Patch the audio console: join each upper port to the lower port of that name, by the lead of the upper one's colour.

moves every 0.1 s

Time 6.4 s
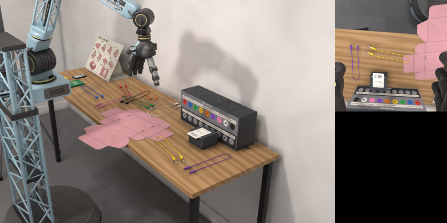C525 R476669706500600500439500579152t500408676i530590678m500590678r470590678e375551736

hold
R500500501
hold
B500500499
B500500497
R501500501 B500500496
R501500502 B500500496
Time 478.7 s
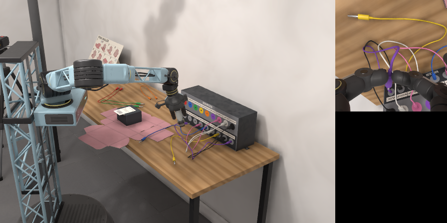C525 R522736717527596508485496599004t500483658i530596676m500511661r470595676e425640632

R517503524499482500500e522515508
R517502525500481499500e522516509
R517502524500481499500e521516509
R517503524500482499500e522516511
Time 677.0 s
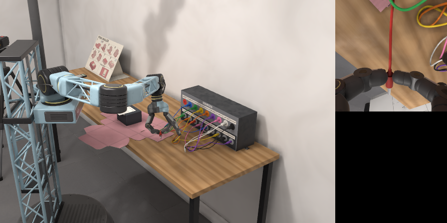C525 R494756726511596473599490505006t500482658i530594676m500512660r470596676e446669638

R495470511500486500500t500506497i500501500m500490495r500499500e497482500
R492478512500485500500t500507496m500488494
R490486514500483501500t500508496m500487493r500499500
R489490515500482501500t500509495m500485491e500493502
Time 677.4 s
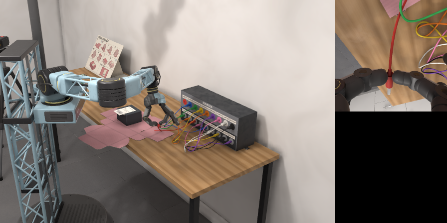C525 R491746731517596476596489526006t500482658i530595676m500512660r470595676e445662639

R488493516500481500500t500510494m500484490e500497501
R487494516500481500500t500511494m500483490e500498500
R486493517500481500500e500497500
R487494517500482501500e501497501
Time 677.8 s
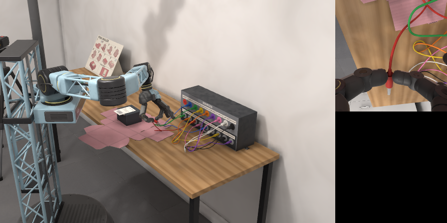C525 R486743738523595481585489551006t500482658i530595676m500512660r470595676e446660639

R487494516500481501500e500498500
R487494516501481500500
R487493516501481500500
R487493516500481500500
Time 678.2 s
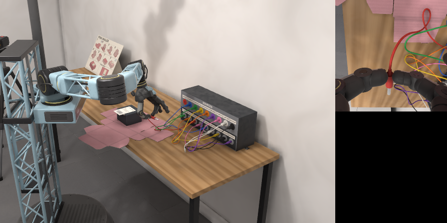C525 R480741745527595488568489572006t500483658i530595676m500512660r470595676e445659639

R488494517500481501500e501499500
R488495517500481501500e502502501
R490495516501481500500e501504502
R492495516500481500500e501500500
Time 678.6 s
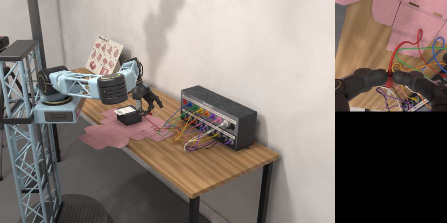C525 R475738752530595497543490590006t500483658i530595676m500512660r470595676e446658640

R496496517500481500500e503502502
R500497518500481501500e505503504
R503497518501481501500e504506504
R504497518501481500500e504505504
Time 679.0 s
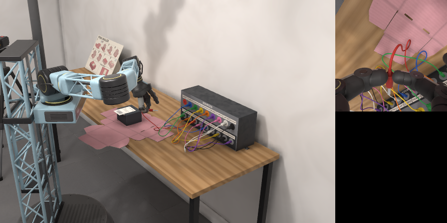C525 R475737759529596504520490597006t500483658i530595676m500512660r470595676e448659642

R504498517501481500500e504505504
R504498518500481500500e506506504
R504498517500481500500
R504498518501481500500
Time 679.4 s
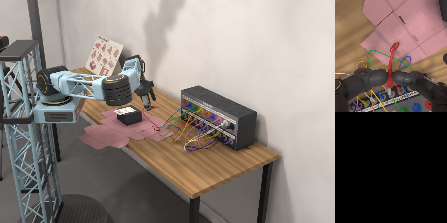C525 R477736767526596512489490599006t500483658i530595676m500512660r470595676e450661644

R504498518501481500500
R506499518500481500500e508507507
R511500519499482500500e512508512
R518501521499483500500e515508517
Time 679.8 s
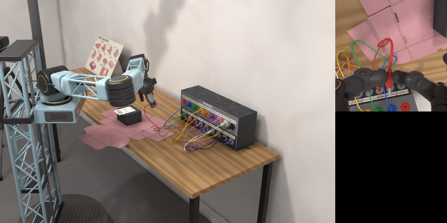C525 R480736775522596518464491593006t500483658i530595676m500512660r470595676e454663647

R526503524498483499500e518504521
R534505525497485498500e521502527
R539507526496487498500e523502530
R540509526497490498500e522504531
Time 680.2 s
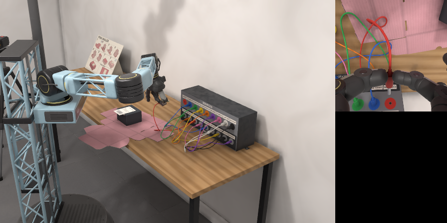C525 R492738784520596518447495584006t500483658i530595676m500512660r470595676e462665658

R536512523498493498500e519507528
R531512520499496498500e516509525
R524512516e512508519
R518510512m500482489e509508515
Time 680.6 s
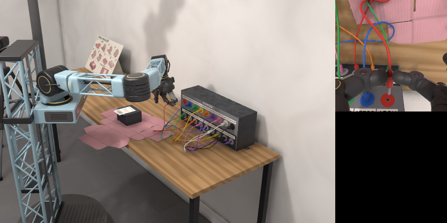C525 R505743793520596517440498580006t500483658i530595676m500512660r470595676e469668668

R512507508
R507504505i500499501m500483489r500499500
Rt500507496i500498501m500488493r500498501
Rt500505497m500491495
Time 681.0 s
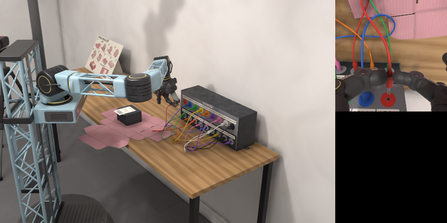C525 R509745796520596518441498581006t500483658i530594677m500512660r470594677e471669671

Ri500499500
Rr500501500
R501500501t500507496i500503499m500488493r500502499
R505500503499500501500t500509495m500485491
R509500506i500501500
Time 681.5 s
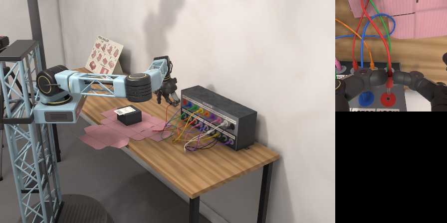C525 R510745796520596517441498581006t500482658i530596676m500512660r470595676e471669672

R512500508499500501500t500510495m500484491
R512500508499500501500e506502512
R510501507e505505509
R508503506
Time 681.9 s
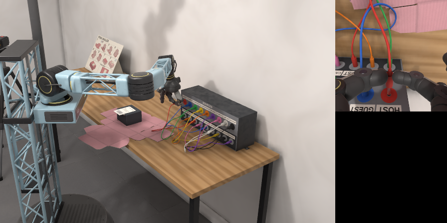C525 R514745799519597516441498580006t500483658i530595676m500512661r470595676e473670676

R506503504
R505503503
R504502503
R503500503
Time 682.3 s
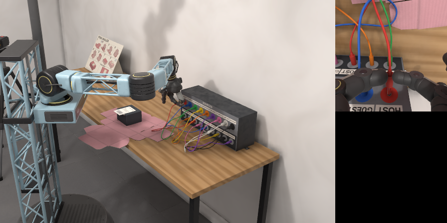C525 R516747801519597516441498581006t500483658i530595676m500512661r470595676e474671678

R503499503
R504499503
R505500504
R506500504
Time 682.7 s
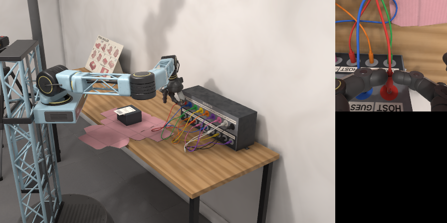C525 R518746802519597516441498581006t500483658i530595676m500512661r470595676e475670680

R506499504
R506499504t500511493m500481488r500499500
R506500504t500513492m500478485
R505500503t500515491m500475483
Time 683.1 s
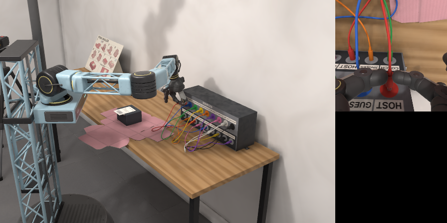C525 R520746803519597516441498581006t500483658i530595676m500512661r470594676e476670682

R503499502t500517489m500473480
Rt500519488m500471478
Rt500520487m500469476
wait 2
R502500501
R501500501t500512493m500480487e500504499
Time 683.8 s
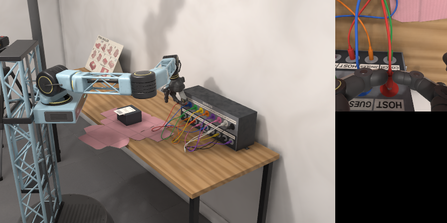C525 R520746804519597516441498581006t500483659i530595676m500512661r470594676e476670682

R501500500t500502499m500496498
Rt500499500m500501500
R500500500
Rt500498500m500501500
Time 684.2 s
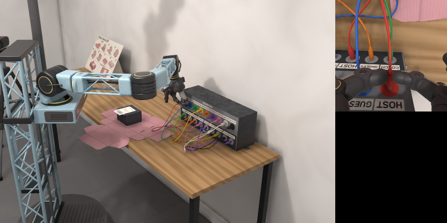C525 R520746803519597516441498581007t500482658i530595676m500512661r470594676e476671682

Rt500498500m500501500
Rt500495500i500502499m500505500r500502499
R499501500498499498500t500494500i500514492m500508500r500514493
R498502499497497494500t500496499i500519489m500507499r500520489
